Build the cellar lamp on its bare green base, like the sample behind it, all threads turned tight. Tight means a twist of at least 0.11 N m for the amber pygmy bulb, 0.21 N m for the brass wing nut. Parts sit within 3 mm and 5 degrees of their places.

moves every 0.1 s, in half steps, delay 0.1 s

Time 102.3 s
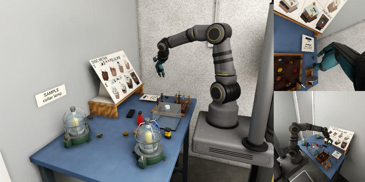C519 R541583546524597492474514596016t513519605i513560606m506537562e591516470

R523614604514570484500
R522618601513568483500e433574614
R523620598513568483500
R522620596511566483500
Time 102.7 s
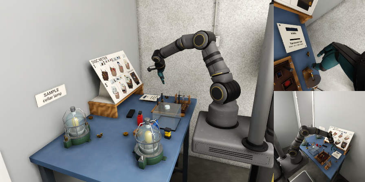C519 R545600562528595488514509599016t513519605i513560606m506537562e581527488

R523616592511564483500
R518600579510554486500
R514580561509542488500
R507552538506526494500
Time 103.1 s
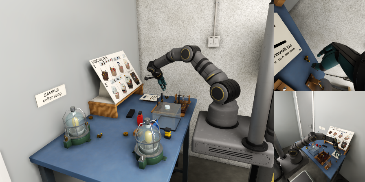C519 R548617576531594483545502589016t513519605i513560606m506537562e571545501

R504528518503514497500
hold
hold
hold
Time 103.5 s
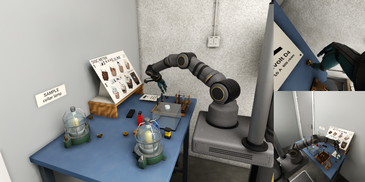C519 R549620578531593482550500586016t513519605i513560606m506537562e569551503

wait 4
R499500498
hold
hold
hold
R504508499500506500500
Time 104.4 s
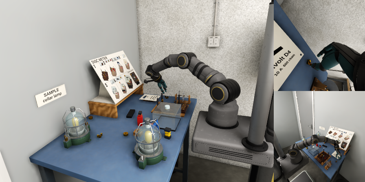C519 R548620577531593482550500586016t513519605i513560606m506537562e569550503

R507520495500514500500
R512534493500522500500
R516544490500524500500t500501500i500498500
R516548490500518500500
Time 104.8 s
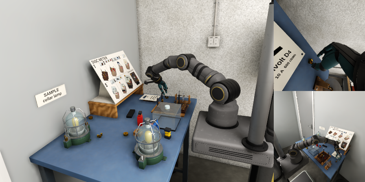C519 R550625577529593479558500581016t513519605i513559606m506537562e568554504

R515544488500512500500i500499500
R510532492t500501500
hold
hold
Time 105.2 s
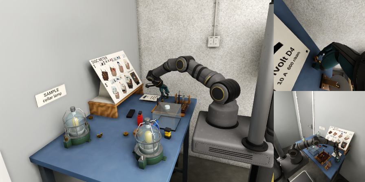C519 R552631575528593478562500578014t513520605i513558606m506537562e568556505

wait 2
R500498500t500503500i500496500
Rt500505500i500494500
Rt500505500i500494500
Rt499505500i500494500
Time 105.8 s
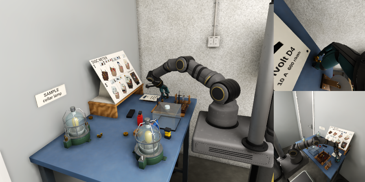C519 R552631575528593478562500578009t513524605i513554606m506537562e568556505

R500498500t500504500i501494500
Rt500505500i501494500
Rt500501499i500496499
Rt500504499i500495498m500500499
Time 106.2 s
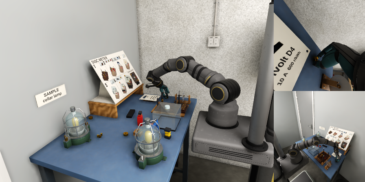C519 R552630575528593478562500578004t513527605i513550606m506537562e568556505

R499486498m500500498
R496464495500498500500t501507499i501495499m500500497
R481438483500494500500i501495499
R460418466500486500500
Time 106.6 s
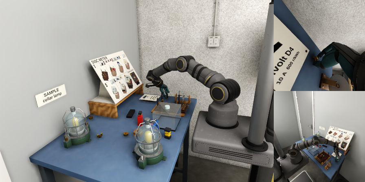C519 R552628575528593478562500578003t513527605i513549606m506537559e568553504

R439408448500480500500i501494498m500500498e500436460
R423402434499474498500
R416400428499472498500
R413400423500470500500
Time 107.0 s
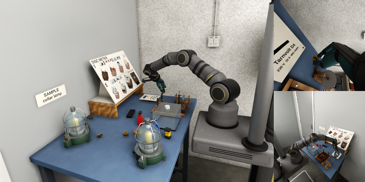C519 R542613567530593481553500585002t513528605i514549606m506537557e567543497

R413400423500470500500
R413400423500470500500
R413400425500470500500
R411400424498470501500
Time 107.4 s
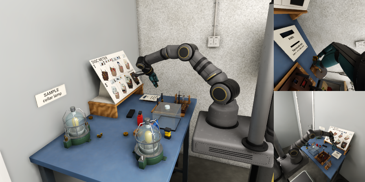C519 R528597555533593487538499593002t513528605i514549606m506537557e566535488

R413400423497470499500
R414402421497470499500
R417406413500468500500
R424414402500468500500
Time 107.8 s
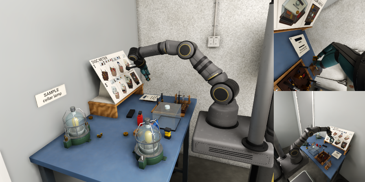C519 R514581542535593492522500598002t513528605i514549606m506537557e563533482

R434426388500466500500
R446440375500466500500e509472454
R459458364500466500500
R473472356500468500500
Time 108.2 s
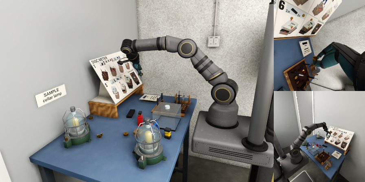C519 R504570524536593499503500600002t513528605i514549606m506537557e564529474

R484484350498470501500
R490492348498470501500
R494498349497470499500
R496500348499470498500
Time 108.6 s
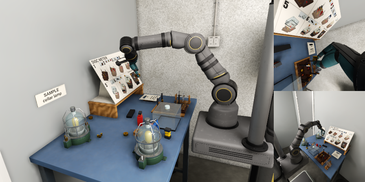C519 R501567500535593506485500599002t513528605i514549606m506537557e569523465

R496500348499470498500m500500499
R496500348500470500500
R494498349498470501500
R494500349498470501500
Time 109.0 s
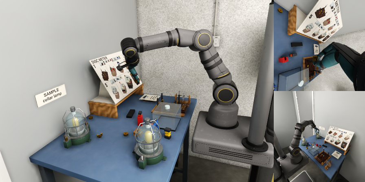C519 R500567476534593512469499595002t513528605i514549606m506537557e572521458

R494498349498470501500
R496500348500470500500
R496500348500470500500
R496500348499470498500e466520464
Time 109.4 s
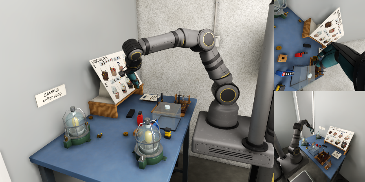C519 R499567451531593517453499588002t513528605i514549606m506537556e570521452

R494500349497470499500e460526459
R495500351497470499500e457532452
R495504351498470501500
R497508350500468500500
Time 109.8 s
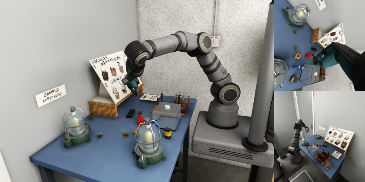C519 R498567427529593522439500579002t513528605i514549606m506537556e563526445

R498528358500466500500
R498554371500462500500
R499588398498462501500
R500616430498462501500
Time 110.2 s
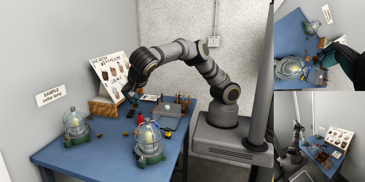C519 R497572404524593528425500566002t513528605i514549606m506537556e559533434

R503636461498464501500e484512504
R502646482498466501500
R503642497497472499500
R505630507497478499500
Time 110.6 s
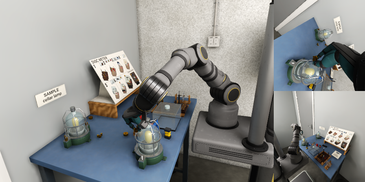C519 R497594397518593532413500550002t513528605i514549606m506537556e556535435

R507610514498484501500
R509590520
R509564518
hold
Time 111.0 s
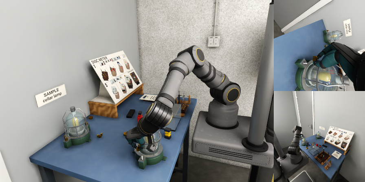C519 R498612399515593533409500542002t513528605i514549606m506537556e555536436

hold
hold
hold
hold
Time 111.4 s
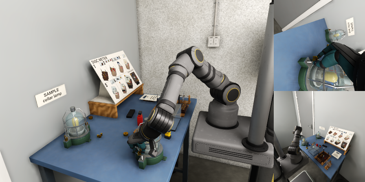C519 R499615400515593532409500542002t513528605i514549606m506537556e554536436

hold
hold
hold
R499498504
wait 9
R503500501
R506500500
R511500500
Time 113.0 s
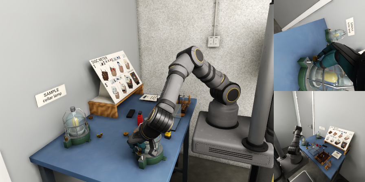C519 R499615400515593533409500542002t513528605i514549606m506537556e555536436

R511500500
R511502502
R507506502
R505508502
